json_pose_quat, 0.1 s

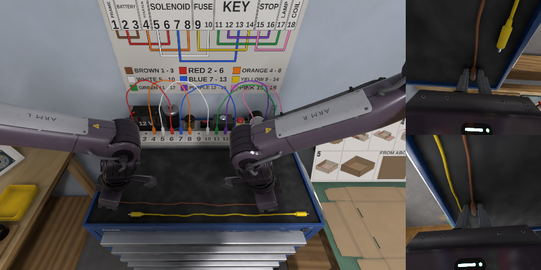R 405 -196 16, -1 -38 -93, 100 -1 0, 18. L 412 274 16, 0 38 -93, -100 1 0, 18. Base. Head 0 46. Camera 138 1 584, 70 0 -72, 0 -100 0
{"right": {"position": [0.405, -0.196, 0.016], "rotation": [0.135, 0.698, 0.690, -0.137], "gripper": 0.018}, "left": {"position": [0.412, 0.274, 0.016], "rotation": [0.136, -0.689, 0.699, 0.136], "gripper": 0.018}, "base": [0.000, 0.000, 0.000], "head": [0.002, 0.797]}

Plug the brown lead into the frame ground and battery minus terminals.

{"right": {"position": [0.405, -0.197, 0.013]}, "left": {"position": [0.412, 0.274, 0.013]}}
